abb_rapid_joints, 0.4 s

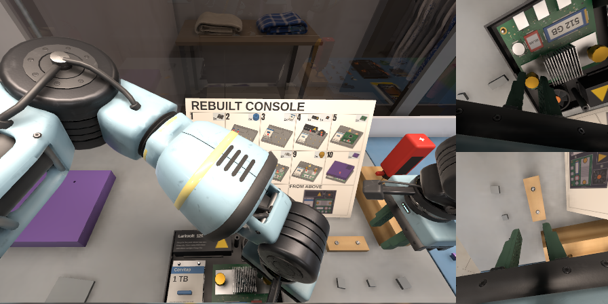R joints 116 76 -101 140 -94 85 -28, 320 -308 112, 0 0 -100, 100 2 0, 34. L joints 120 -8 -111 114 90 -66 83, 254 -80 55, 0 0 -100, 60 80 0, 20. Torso joints 456. Base. Head 0 48. Camera 163 0 520, 68 0 -74, 0 -100 0
T_ROB_R: MoveAbsJ [115.7,76.2,-100.9,139.5,-93.8,85.2,-27.7], vmax, fine, tool0;
T_ROB_R: g_MoveTo 33.8;
T_ROB_L: MoveAbsJ [120.3,-8.2,-110.7,114.0,90.1,-66.1,83.3], vmax, fine, tool0;
T_ROB_L: g_MoveTo 20.5;
Set_torso [455.6];
Set_base [0.0,0.0,0.0];
Set_head [0.0,47.5];

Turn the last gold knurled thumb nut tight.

T_ROB_R: MoveAbsJ [115.6,76.2,-100.9,139.5,-93.9,85.2,-27.7], vmax, fine, tool0;
T_ROB_L: MoveAbsJ [120.4,-8.2,-110.9,114.0,90.1,-65.7,29.3], vmax, fine, tool0;
T_ROB_L: g_MoveTo 9.3;
